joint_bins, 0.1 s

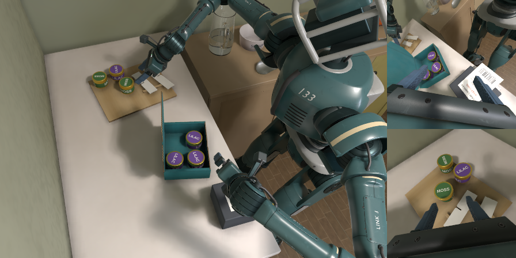R joints 102 75 -115 115 47 -60 -104, 513 -394 81, 62 -21 -76, -34 -94 -1, 68. L joints 77 69 -71 122 -53 71 -100, 336 146 174, -19 -69 -70, -57 66 -49, 110. Torso joints 384. Base. Camera 589 530 961, -19 -56 -80, -96 27 4

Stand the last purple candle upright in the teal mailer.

128 122 127 110 133 135 123 157 128 128 128 128 128 128 128 255 128 128 128 128
